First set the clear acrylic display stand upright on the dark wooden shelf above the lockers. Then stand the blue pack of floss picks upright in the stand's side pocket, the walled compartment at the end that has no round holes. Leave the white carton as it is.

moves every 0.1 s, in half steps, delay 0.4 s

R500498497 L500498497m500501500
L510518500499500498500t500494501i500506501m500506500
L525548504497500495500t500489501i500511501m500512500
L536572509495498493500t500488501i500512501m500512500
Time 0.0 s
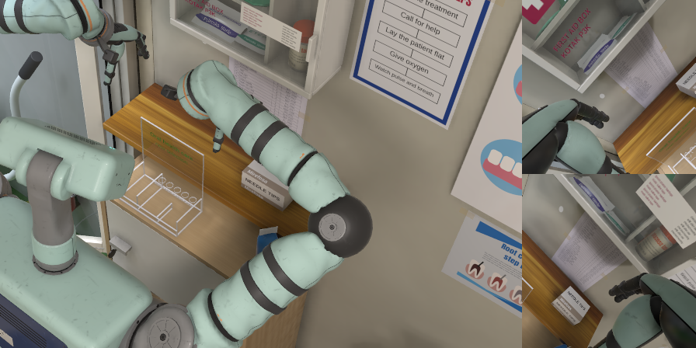C549 R514747490500600500559500581081t513490603i518589604m503590605e552718418 L463748528500600500441500419080t513510603i518411604m503410605e383733529

L540584511494498492500t500488500i500511500m500512500
L542588512494498492500t500489500i500511500m500512500
R498496497 L541586510494498492500t500493500i500506500m500507500
L537576508496498491500t500491500i500504500
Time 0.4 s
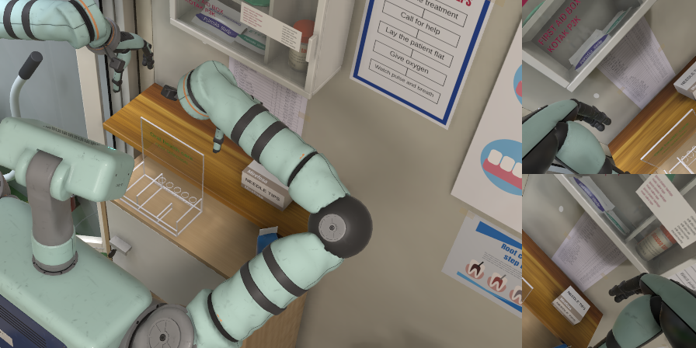C549 R514747490500600500559500581081t513490603i518589604m503590605e552718418 L467755529502600498442500419070t513503605i518420606m503419605e384736531

L532566507496498491500t500498500m500502500
L520544503t500498500i500502500
L507516500t501488498i500510499m500506499
Lt500499500i500502500m500502500
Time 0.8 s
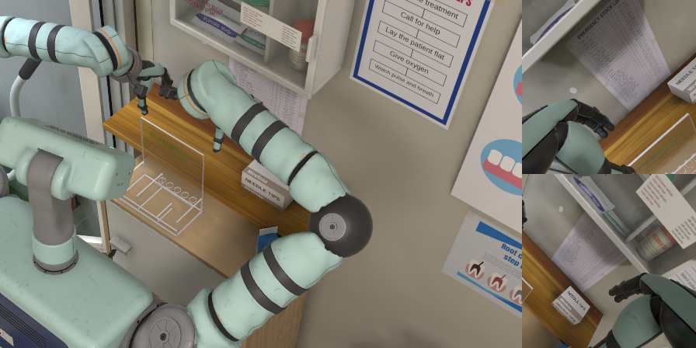C549 R514747490500600500559500581081t513490603i518589604m503590605e552718418 L476775532508599494443499418048t513491605i518431606m504431605e389746536

Lt500492499i500506499m500504499
Lt499505500i500497500m500499500
hold
hold
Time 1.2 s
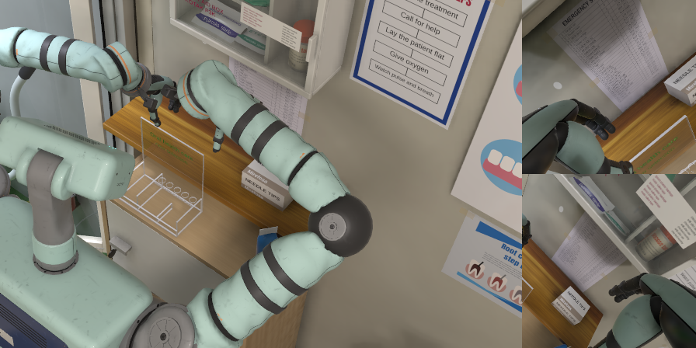C549 R514747490500600500559500581081t513490603i518589604m503590605e552718418 L480783533511599492443500418035t513483604i518437605m504435605e391752538

L499494496
hold
hold
L500500497t500500501
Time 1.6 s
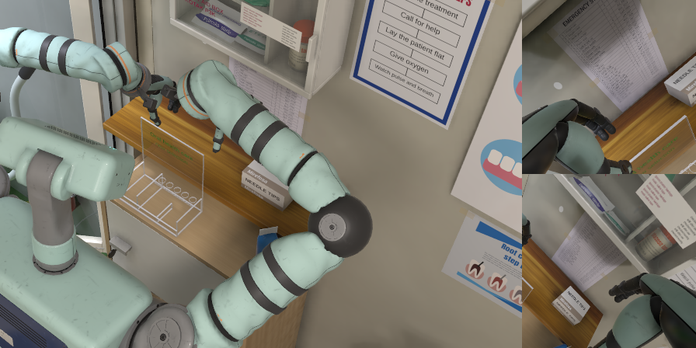C549 R514747490500600500559500581081t513490603i518589604m503590605e552718418 L480783533511599492443500418038t513486604i518435605m504435605e391752538

Re501502502 L504524495t500494500i500506500m500505500e505524507
L506550491t500492500i500508500m500508500
L507560493t501492499i500505500m500502500
L507560493t500499500i500501500m500501500
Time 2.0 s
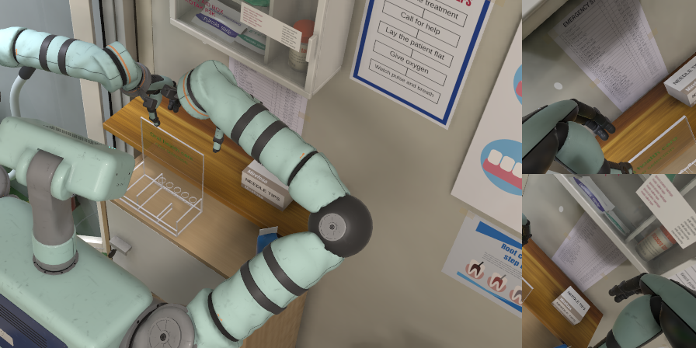C549 R514747490500600500559500581081t513490603i518589604m503590605e552718418 L480783533511599492443500418040t512487604i518435605m504434605e391752538

L506550491t500497500i500503500m500504500
L504538492m500504500
L503520493t500497500m500504500
Lt501491498i500506498m500502499
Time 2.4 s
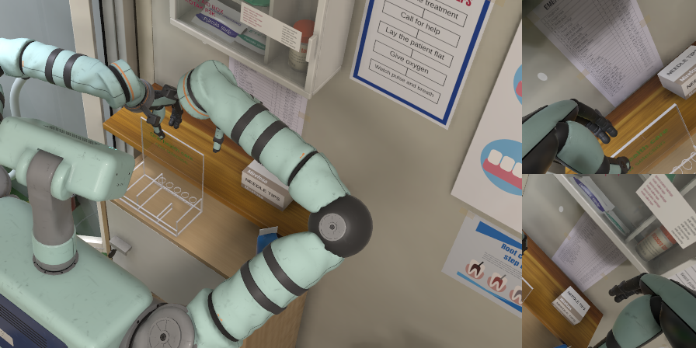C549 R514747490500600500559500581081t513490603i518589604m503590605e552718418 L482794532511599492443500418027t513480604i518441605m504439605e392758539

Lt500499500i500501500m500501500
Lt500496499i500503499m500501500
Lt499503501i500499501
Lt500499501i500503501m500504501
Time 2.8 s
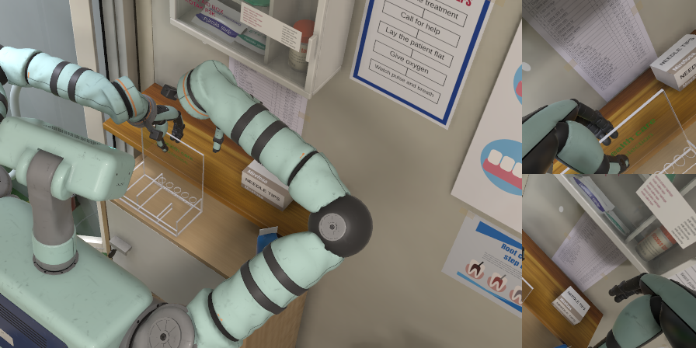C549 R514747490500600500559500581081t513490603i518589604m503590605e552718418 L483801531511599492443500418021t513478604i518444605m504443605e394763540

Lt500499501
Lt500497500i500505500m500504500
Lt500496500i500506500m500506500
Lt500496500i500506500
Lt500496500i500501500m500505500
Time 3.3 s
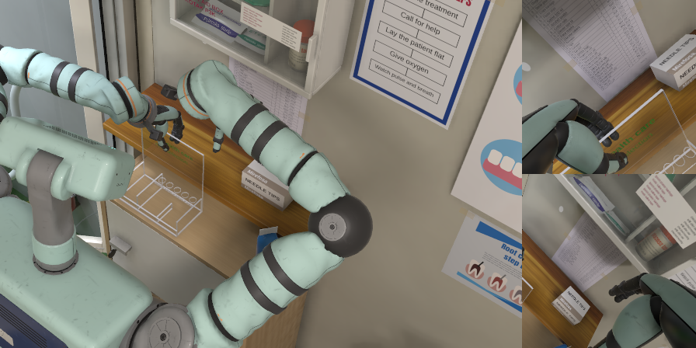C549 R514747490500600500559500581081t513490603i518589604m503590605e552718418 L483801531511599492443500418016t513475604i518447605m504446605e394763540

Lt500496500m500506499
Lt500496500m500506499
Lt500496500m500500499
Lt500499499i500503499m500501499
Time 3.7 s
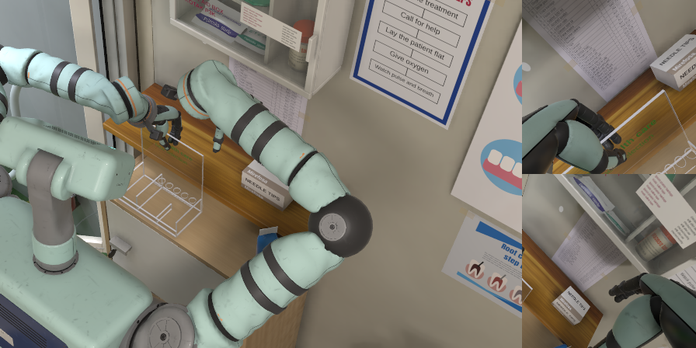C549 R514747490500600500559500581081t513490603i518589604m503590605e552718418 L483801531511599492443500418006t513471604i518453606m504452606e394763540

Lt501488495i499510496m500505497
L496496498t502479490i499516493m500509496
L480486492t503474486i499517491m501511494
L463472489i499516492
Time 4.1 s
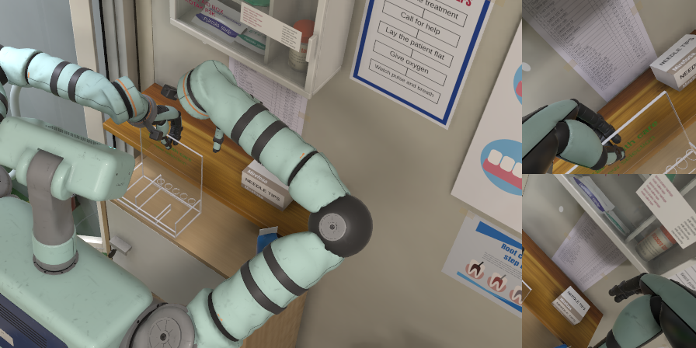C549 R514747490500600500559500581081t513490603i518589604m503590605e552718418 L483801531511599492443500418002t513468605i518451606m504454605e394763540

L460446496t503475487m501510495
L465420505
L470404514
L476404522
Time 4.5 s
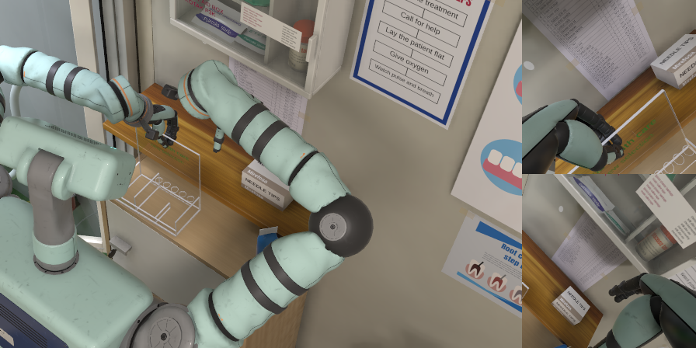C549 R514747490500600500559500581081t513490603i518589604m503590605e552718418 L480800530511599492443500418000t513466603i518456604m504456605e392762540

L489422547
L502444572
L512472587
L520496594
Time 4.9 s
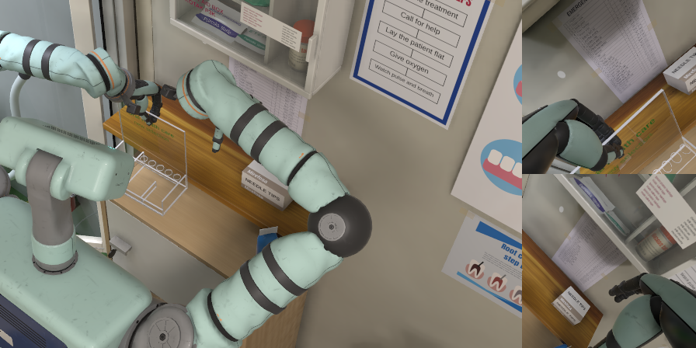C549 R514747490500600500559500581081t513490603i518589604m503590605e552718418 L472783533511599492443500418000t513466604i517456604m506456605e383753537

L522504590
L521504581
L518504568
L514504551
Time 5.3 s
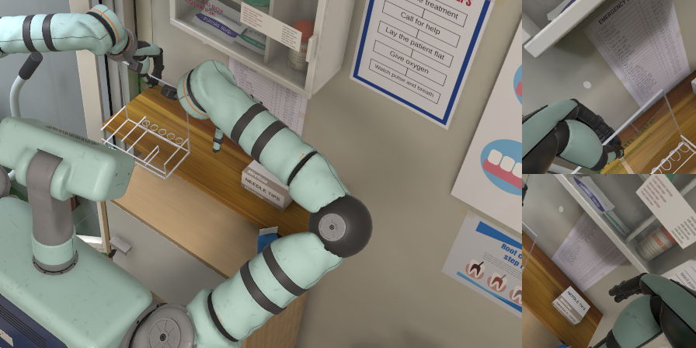C549 R514747490500600500559500581081t513490603i518589604m503590605e552718418 L473774549511599491443499418000t513466604i517456604m506456605e383751536

L508500526
hold
L500496497
hold
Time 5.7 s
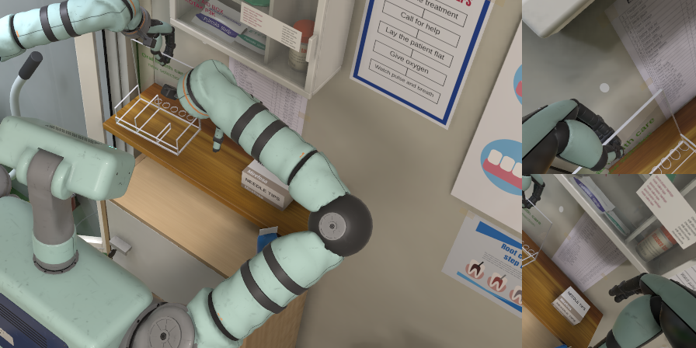C549 R514747490500600500559500581081t513490603i518589604m503590605e552718418 L478775567511599491443499418000t513466604i517456604m506456605e389755538

hold
hold
hold
hold
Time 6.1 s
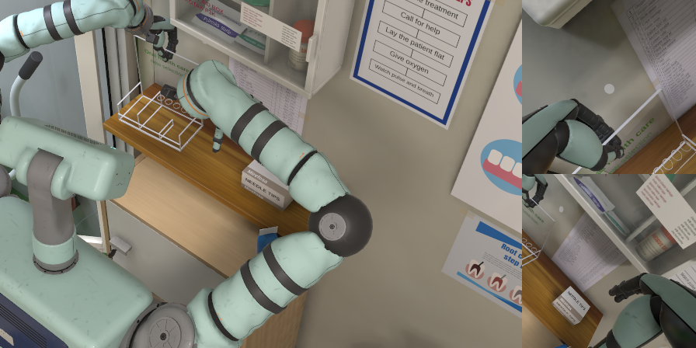C549 R514747490500600500559500581081t513490603i518589604m503590605e552718418 L478776569511599492443500418000t513466604i517456604m506456605e391756539

L501496494
hold
hold
hold
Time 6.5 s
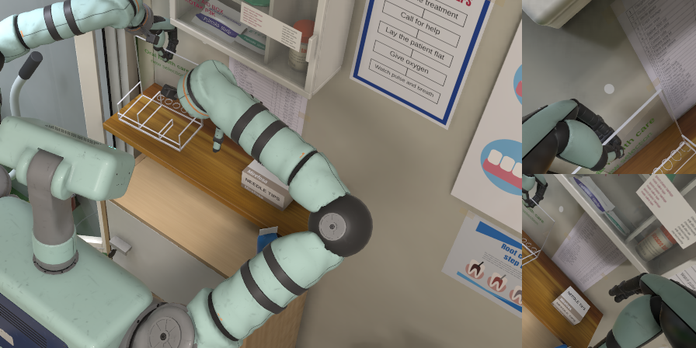C549 R514747490500600500559500581081t513490603i518589604m503590605e552718418 L478776569511599492443500418000t513466604i517456604m506456605e391757539

L500508497495504503500
L500520497490506507500
L500520497492504506500
L499514496495504503500
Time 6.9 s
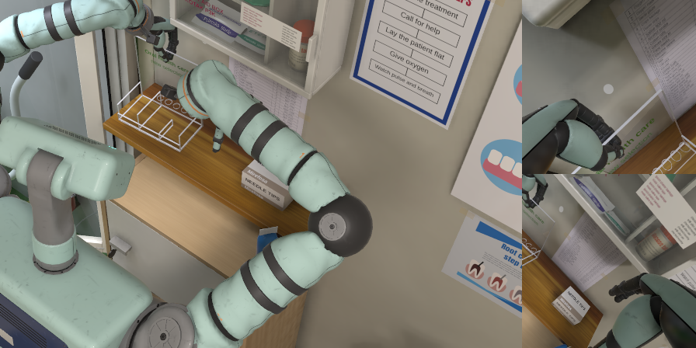C549 R514747490500600500559500581081t513490603i518589604m503590605e552718418 L478776569511599492443500418000t513466604i517456604m506456605e391757539

L499506496t504474486m498510494
hold
Li500515493m500509496
Lm503505498
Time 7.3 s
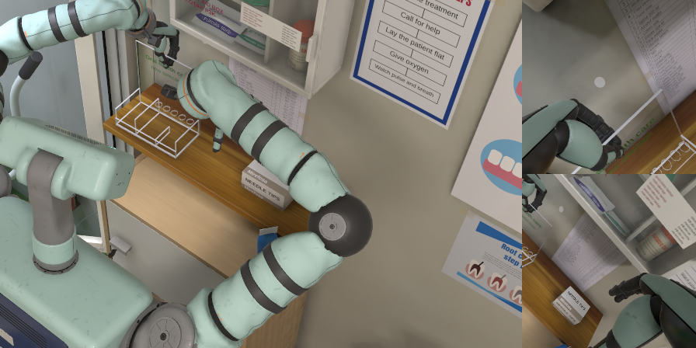C549 R514747490500600500559500581081t513490603i518589604m503590605e552718418 L479780569507599486441493420000t513466604i517456604m506456605e392758539

Lt503480491i500512495m502504499
Lt501493498i500504498m500502499
Lt500501500i500500499m498500499
Lt500501500i500499500m498499499
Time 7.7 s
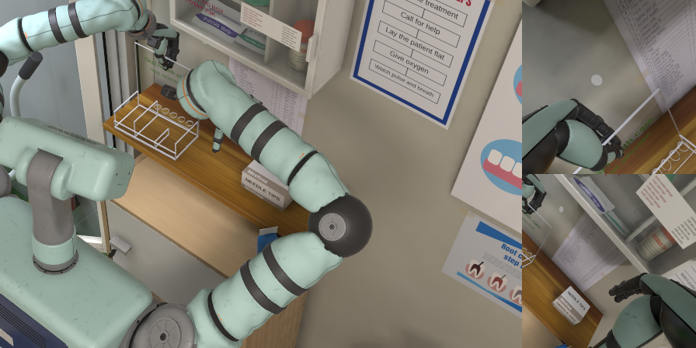C549 R514747490500600500559500581081t513490603i518589604m503590605e552718418 L478781569507599486440493420000t513466604i516456604m502456605e392758540

Lt500501499i500498500m499498499
Lt500502500i500498500m499498500
Lt500505500i500494500m499493500
Lt500512501i501488501m500488501
Lt500516500i501483501m501485500
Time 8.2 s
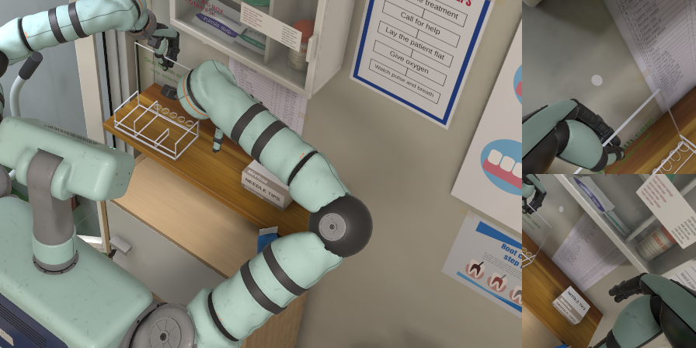C549 R514747490500600500559500581081t513490603i518589604m503590605e552718418 L478781569507599486440493420001t513468604i516455604m501455605e392758540

Lt500513500m501487501
Lm502491500
Li501497500
hold
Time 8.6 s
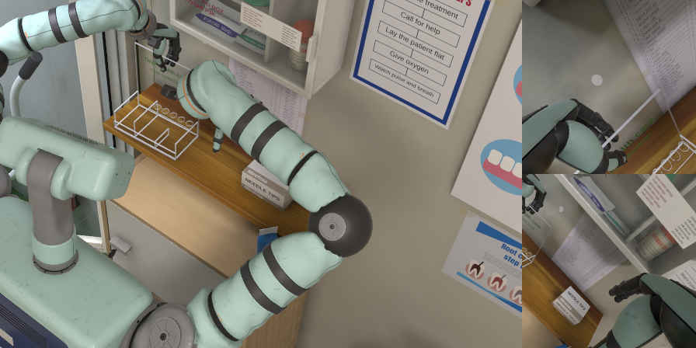C549 R514747490500600500559500581081t513490603i518589604m503590605e552718418 L478781569507599486440493420017t513476604i516446605m501446605e392758540

hold
Lm501500500
hold
hold
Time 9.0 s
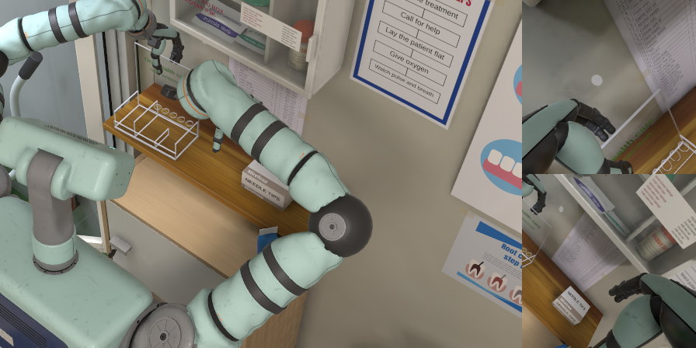C549 R514747490500600500559500581081t513490603i518589604m503590605e552718418 L478781569507599486440493420039t512486604i518435605m503435605e392758540

L499494498
R503498493 L499490498
R513494476 L500468497
R523490457 L500448493
R530490445 L502448474502510499500
R532490441 L502456457504520499500
R530490445 L499474447506528498500
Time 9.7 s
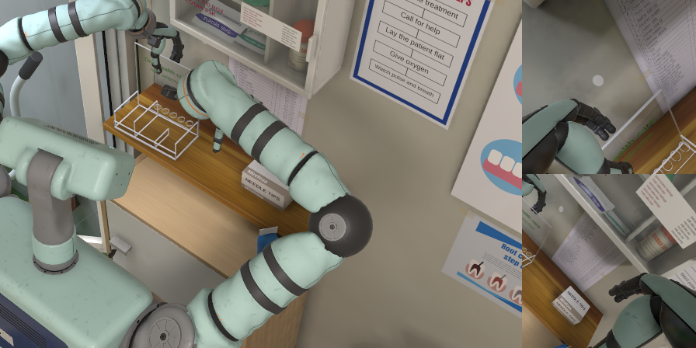C549 R514747490500600500559500581081t513490603i518589604m503590605e552718418 L478780569507599486440493420039t512487604i518435605m504435605e392758540

R525490455 L499490440508534497500
R513492476 L502500440508534497500e491518501
R503496493 L506504442506536498500
L512510445506536498500
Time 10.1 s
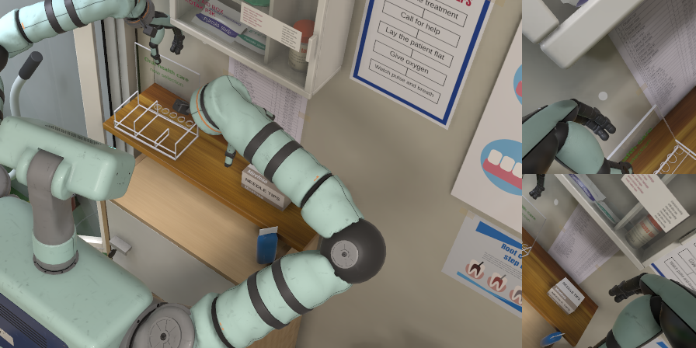C549 R521746479500600500559500581081t513490603i518589604m503590605e556720406 L479770565506599487434494425039t512487604i518435605m504435605e393754539

L518512446506536498500
L524516444508536497500
L531520444508534497500
R499498496 L536522447506534498500
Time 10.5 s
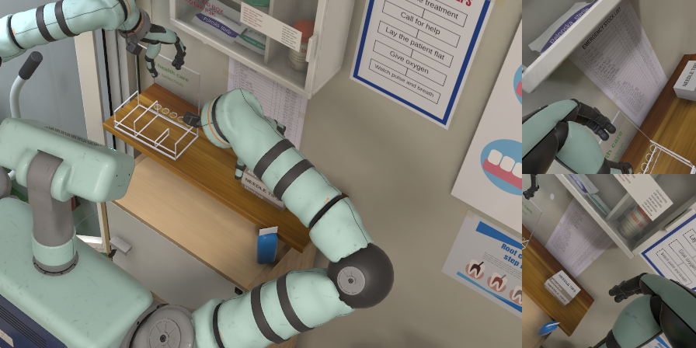C549 R524745473500600500559500581081t513490603i518589604m503590605e558721400 L479770552505600492417500444039t512487604i518435605m504435605e390756539

L538524453506536498500
L537526455508536497500
L537524455508534497500
L537524455508534497500
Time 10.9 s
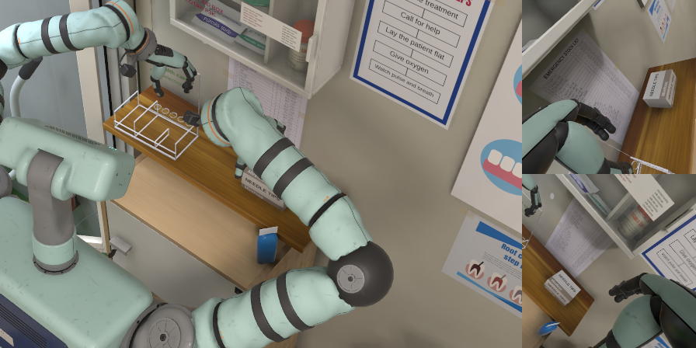C549 R524745474500600500559500581081t513490603i518589604m503590605e558721400 L484774542505600496406504466039t512487604i518435605m504435605e393761540

L537524452508536497500
L537524452508536497500
L537526455508534497500
L537526455507534495500
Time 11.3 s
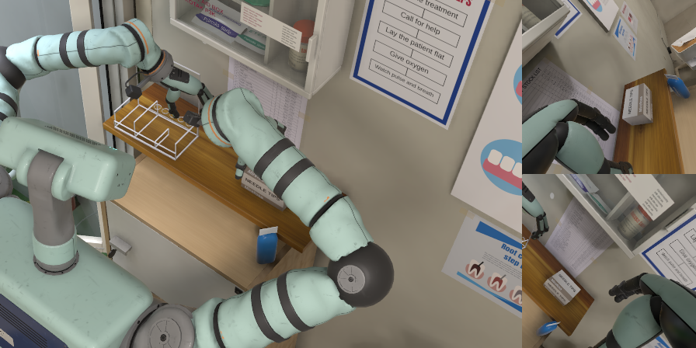C549 R524745474500600500559500581081t513490603i518589604m503590605e558721400 L492780531506600501400506493039t512487604i518435605m504435605e401767541

L537524455507534495500
L537524455508534497500e552534487
L535526453508536497500e554534484
L535526453508536497500e552530483
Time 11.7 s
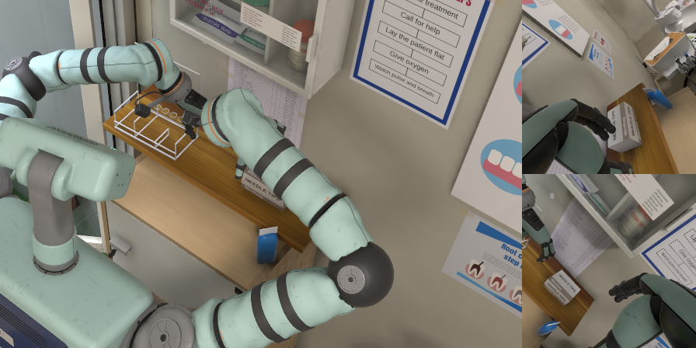C549 R524745474500600500559500581081t513490603i518589604m503590605e558721400 L501786521509600505402507520039t512487604i518435605m504435605e411773541

L537524455508534497500
L537524455508534497500
L535524456508534497500
L534524454508534497500
